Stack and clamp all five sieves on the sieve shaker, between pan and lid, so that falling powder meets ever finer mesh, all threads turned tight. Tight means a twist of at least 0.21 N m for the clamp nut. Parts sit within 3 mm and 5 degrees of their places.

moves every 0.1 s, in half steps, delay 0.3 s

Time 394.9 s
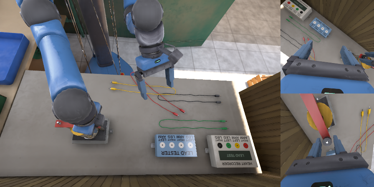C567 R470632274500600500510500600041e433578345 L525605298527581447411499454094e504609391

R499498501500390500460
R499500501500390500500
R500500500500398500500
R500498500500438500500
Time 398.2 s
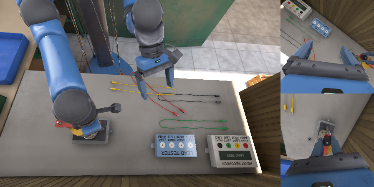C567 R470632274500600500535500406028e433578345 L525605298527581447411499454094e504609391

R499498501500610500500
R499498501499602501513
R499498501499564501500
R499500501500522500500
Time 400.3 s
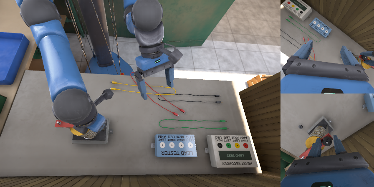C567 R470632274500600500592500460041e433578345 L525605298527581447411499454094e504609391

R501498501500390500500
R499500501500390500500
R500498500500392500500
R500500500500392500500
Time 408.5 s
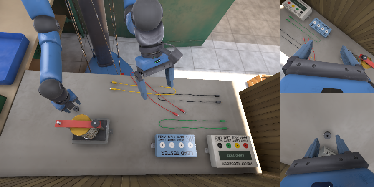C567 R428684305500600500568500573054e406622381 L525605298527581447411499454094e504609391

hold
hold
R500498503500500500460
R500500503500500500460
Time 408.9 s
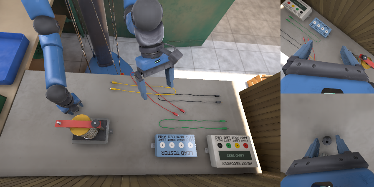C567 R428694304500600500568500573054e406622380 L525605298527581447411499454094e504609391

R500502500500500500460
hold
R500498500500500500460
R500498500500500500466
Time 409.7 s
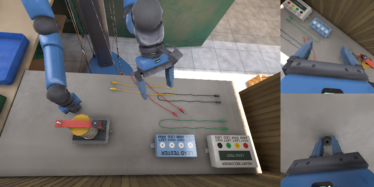C567 R428694305500600500568500573028e406622380 L525605298527581447411499454094e504609391

R500494500 L500494500
R500482500e499482501 L500482500e499480499
R499466501e499464501 L500464500e500464500
R499454501e499458501 L499454501e499456499
R500452503e500462503 L499452504e500456497
R501456501e499462501 L500454503e500458497
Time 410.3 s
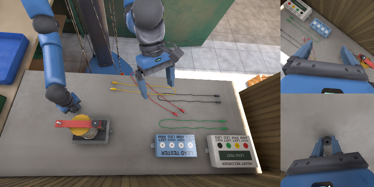C567 R428691304500600500568500573028e406621380 L525602298527581448411499454094e504607390

R500466500e500460500 L500466500e499462501
Re500470500 Le499476504
R500496500 L500498500
hold
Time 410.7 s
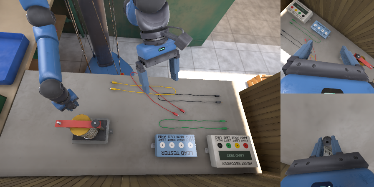C567 R428681305500600500568500573028e406612381 L525592298527581447411499454094e504598390

hold
L500498500
R500498500
R503476494499482499500
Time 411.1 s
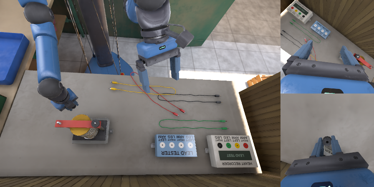C567 R428680305500600500568500573028e406608380 L525591298527581447411499454094e504595391

R506448487500458500500
R507424480500438500500
R510406474500422500500
R511402472501414501500
R511408472501414501500
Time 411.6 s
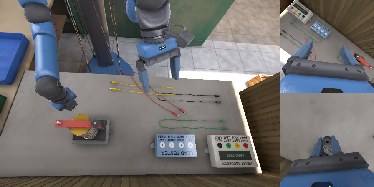C567 R429674303500600500556500583028e406608380 L525591298527581447411499454094e504595391

R511416472500412500500
R511422472500412500500
R511430472500412500500
R511438472500412500500
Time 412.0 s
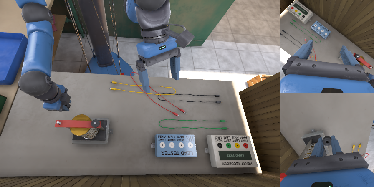C567 R431654297500600500497500600028e408604373 L525591298527581447411499454094e504595391

R511446472500412500500
R511450472500412500500
R511456472500414500500
R511460472500414500500
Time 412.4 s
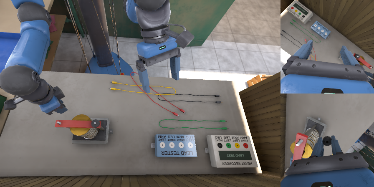C567 R433638291500600500435500576028e411598366 L525591298527581447411499454094e504595391

R510468477500426500500
R508478483500442500500
R504488490500466500500
R501496499500488500500
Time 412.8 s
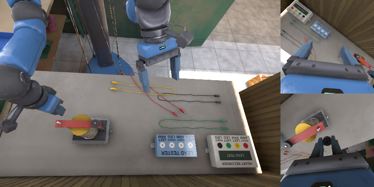C567 R436628285500600500402500519028e413592358 L525591298527581447411499454094e504595391

hold
hold
hold
hold
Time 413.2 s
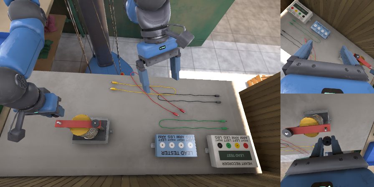C567 R437625282500600500400500491028e414589355 L525591298527581447411499454094e504595391

R500498482
R501500466
R501504463
R501510472
R501514484
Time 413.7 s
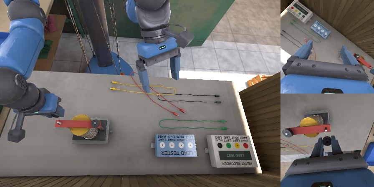C567 R437625281500600500400500491028e415588354 L525591298527581447411499454094e504595391

R500518497
R499520501
R497520500
R499512501
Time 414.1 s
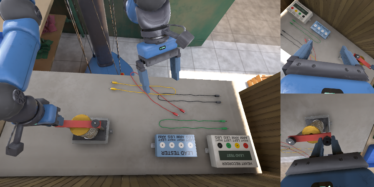C567 R437628274500600501400500491028e415582350 L525591298527581447411499454094e504595391

hold
hold
R497508500501546501500
R497508500500592500500
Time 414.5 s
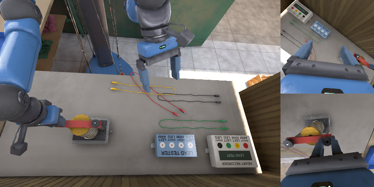C567 R437630274500600499400500491027e415583350 L525591299527581447411499454094e504595391

R497506500501608499500
R497504500503610500500
R497504500501612501500
R499504501500612500500
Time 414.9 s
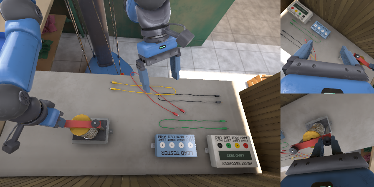C567 R437631274500600499403500525027e415583351 L525591299527581447411499454094e504595391

R500504500500610500500
R499504499501610499500
R499504499500612500500
R499504499500612500500
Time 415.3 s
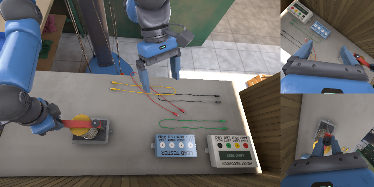C567 R437631274500600499454500589027e415583351 L525591298527581447411499454094e504595391

R499504499500610500500
R499504499499610499500
R499504499499612499500
R499504499500612500500
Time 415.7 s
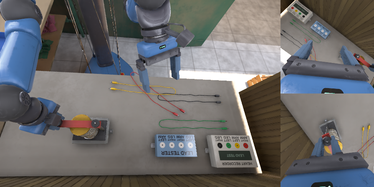C567 R437631275500600500535500594027e415583350 L525591299527581447411499454094e504595391

R499504499500610500500
R499504499500610500500
R499504499499612499500
R497504497499612501500
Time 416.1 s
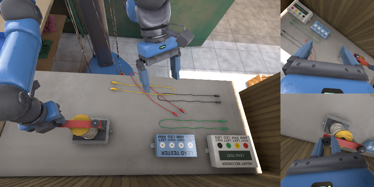C567 R437631275500600500593500537027e415583350 L525591299527581447411499454094e504595391

R497504497499610501500
R497504497499610501500
R497504497500612500500
R497504497500612500500
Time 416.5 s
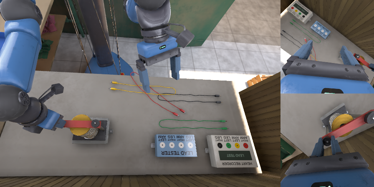C567 R437631275500600500590500456027e415583350 L525591298527581447411499454094e504595391

R496504499499610501500
R496504499499610501500
R496504499499612501500
R497504500501612501500
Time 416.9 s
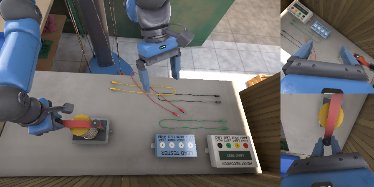C567 R438631275501600500527500404027e415583350 L525591298527581447411499454094e504595391

R497504500501612501500
R497504500500602500514
R497506500500564500500
R497506500501524501500
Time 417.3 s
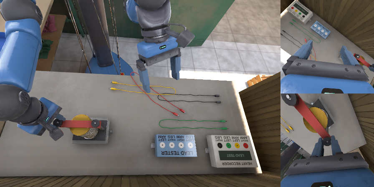C567 R438631274500600500446500416027e415583350 L525591298527581447411499454094e504595391

hold
hold
hold
hold
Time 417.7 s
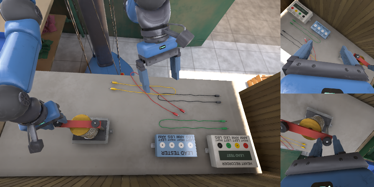C567 R437632274500600500413500451041e415583351 L525591298527581447411499454094e504595391

hold
hold
hold
R499500501
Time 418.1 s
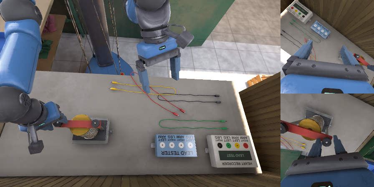C567 R437632274500600500413500451041e415583350 L525591298527581447411499454094e504595390

hold
hold
hold
R500498500500454500500
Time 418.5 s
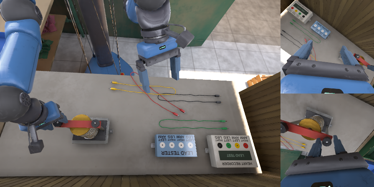C567 R437632275500600500413500451041e415583351 L525591298527581447411499454094e504595391

R500498500500406500500
R500500500500392500500
R500500500500392500500
R500500503500390500500
R500498503500390500500
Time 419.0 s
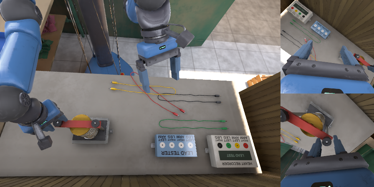C567 R437632274500600500435500424041e415583350 L525591298527581447411499454094e504595391

R500498500500390500500
R500498500500390500500
R500500500500392500500
R500500500500392500500
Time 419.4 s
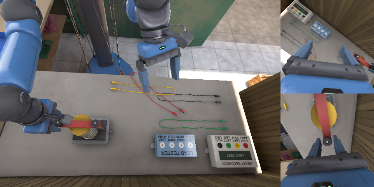C567 R437632275500600500512500401041e415584351 L525591298527581447411499454094e504595391

R500500500500390500500
R499500501500390500500
R499500501500390500500
R500498500500390500500
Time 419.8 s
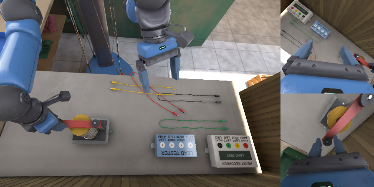C567 R437632274500600500582500443041e415584351 L525591298527581447411499454094e504595391

R500498500500392500500
R500498500500392500500
R499500501500390500500
R499500501500390500500
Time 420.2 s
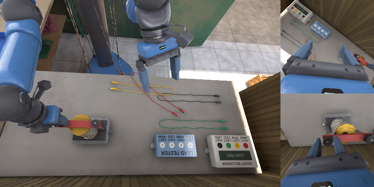C567 R437632274500600500597500523041e415584351 L525591298527581447411499454094e504595391

R501500501499390501500
R501498501499390501500
R500498500500390500500
R500500500500392500500
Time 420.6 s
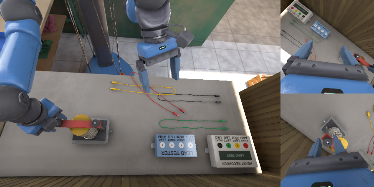C567 R437632275500600500548500588041e415584351 L525591298527581447411499454094e504595391

R500500500500392500500
R499500501500390500460
R499498501500390500500
R500500500500398500500
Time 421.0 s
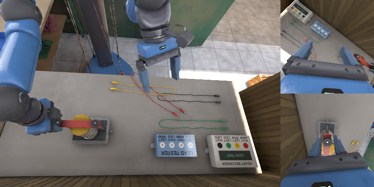C567 R437632274500600500467500595041e415584351 L525591298527581447411499454094e504595391

R500498500499438501500
R501498501500480500500
R500500503500496500500
hold
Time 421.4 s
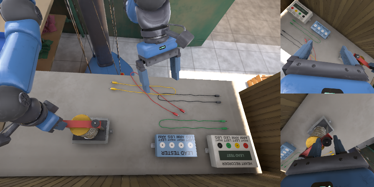C567 R437632274500600500409500541041e415583351 L525591298527581447411499454094e504595391

hold
hold
R499500501500548500500
R499500501500594500500
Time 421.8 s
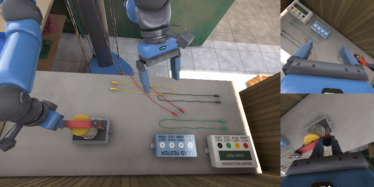C567 R437632274500600500405500532027e415584351 L525591298527581447411499454094e504595391

R499500501500608500500
R499500501500610500500
R499500501500610500500
R499500501500610500500
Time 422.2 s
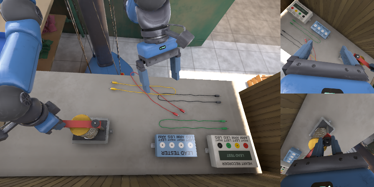C567 R437632274500600500429500570027e415583351 L525591298527581447411499454094e504595391

R499500501500610500500
R499500501500610500500
R499500501500610500500
R499500501500608500500
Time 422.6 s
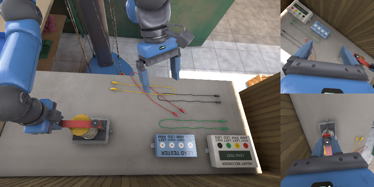C567 R437632275500600500505500600027e415583351 L525591298527581447411499454094e504595391

R499500499500608500500
R499500499500610500500
R499500499500610500500
R499500499500610500500
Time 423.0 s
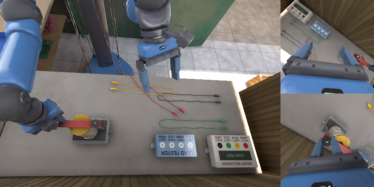C567 R437632275500600500577500564027e415584351 L525591298527581447411499454094e504595391

R499498499500610500500
R497498500500610500500
R497498500499610501500
R497498500500610500500
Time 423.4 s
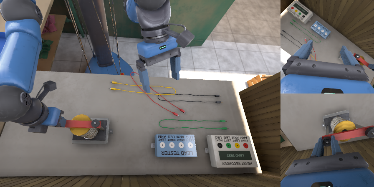C567 R437632275500600500599500485027e415583351 L525591298527581447411499454094e504595391

R497498500500610500500
R497498500499610501500
R497498500500610500500
R497498500500608500500
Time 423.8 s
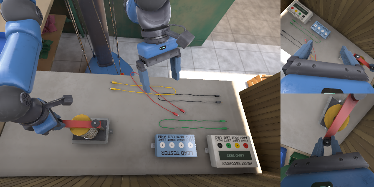C567 R438632275500600500555500416027e415584351 L525591298527581447411499454094e504595391

R497498500499610501500
R496498502500610500500
R496498502500610500500
R496498502500602500514
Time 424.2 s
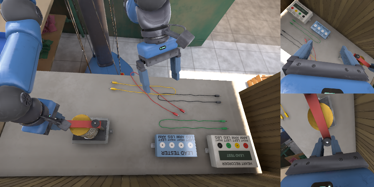C567 R438632275500600500475500403027e415584351 L525591298527581447411499454094e504595391

R496498502500562500500
R496500502500522500500
hold
hold
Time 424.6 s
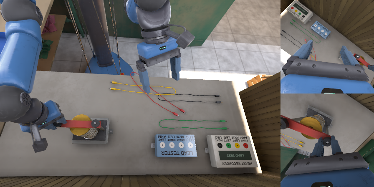C567 R437632274500600500415500448027e415584351 L525591298527581447411499454094e504595391

hold
hold
hold
hold
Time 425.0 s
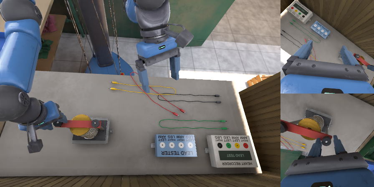C567 R437632275500600500413500452041e415584351 L525591298527581447411499454094e504595391

R500498500500454500500
R500498500500406500500
R499500501500392500500
R500500503499392501500
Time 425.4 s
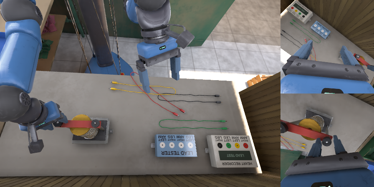C567 R437632274500600500415500447041e415584351 L525591298527581447411499454094e504595391

R501500501499390501500
R500500500500390500500
R500498500500390500500
R500498500500390500500
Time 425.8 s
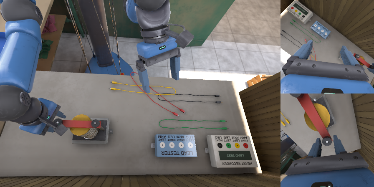C567 R437632275500600499481499402041e415584351 L525591298527581447411499454094e504595391

R500500500501390501500
R500500500501392501500
R500498503500392500500
R500498503500390500500
